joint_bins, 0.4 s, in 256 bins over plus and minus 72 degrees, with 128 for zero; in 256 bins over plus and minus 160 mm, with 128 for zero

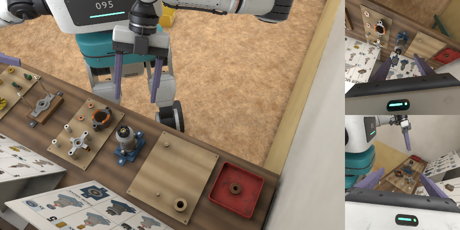R joints -21 59 53 118 -42 91 -57, 304 -285 223, 20 91 -36, 98 -17 11, 128. L joints 104 38 -73 129 -93 88 -92, 402 53 201, 45 -27 -85, 15 96 -23, 80. Torso joints 254. Camera 842 119 788, -53 3 -85, 14 99 -6

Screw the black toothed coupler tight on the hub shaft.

done
